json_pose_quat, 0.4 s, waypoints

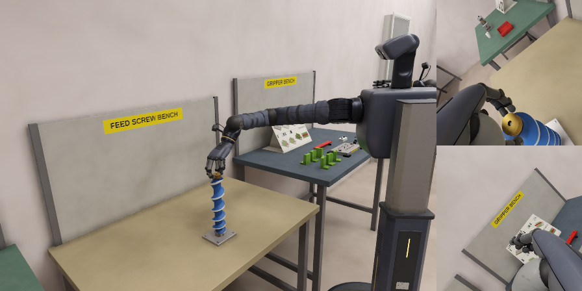R 438 -66 594, -1 100 -6, 100 1 5, 96, tips 15 -12 123, 21 106 124, 4 106 125, -13 107 122, -28 104 102. L -111 741 294, 1 0 -100, 80 -59 0, 40, tips 15 -20 124, 24 -74 125, 6 -75 125, -10 -40 66, -21 -40 60. Camera -1236 565 731, 95 14 -27, 13 -99 -4
{"right": {"position": [0.438, -0.066, 0.594], "rotation": [0.475, -0.499, -0.527, -0.497], "gripper": 0.096, "thumb": [0.015, -0.012, 0.123], "index": [0.021, 0.106, 0.124], "middle": [0.004, 0.106, 0.125], "ring": [-0.013, 0.107, 0.122], "little": [-0.028, 0.104, 0.102]}, "left": {"position": [-0.111, 0.741, 0.294], "rotation": [0.000, -0.893, -0.451, -0.004], "gripper": 0.040, "thumb": [0.015, -0.020, 0.124], "index": [0.024, -0.074, 0.125], "middle": [0.006, -0.075, 0.125], "ring": [-0.010, -0.040, 0.066], "little": [-0.021, -0.040, 0.060]}}

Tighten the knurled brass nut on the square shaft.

{"right": {"position": [0.437, -0.066, 0.594]}, "left": {"position": [-0.112, 0.742, 0.294], "rotation": [-0.002, -0.675, -0.738, 0.000], "thumb": [0.016, -0.019, 0.124], "index": [0.024, -0.073, 0.125], "middle": [0.006, -0.074, 0.125], "little": [-0.021, -0.040, 0.059]}}
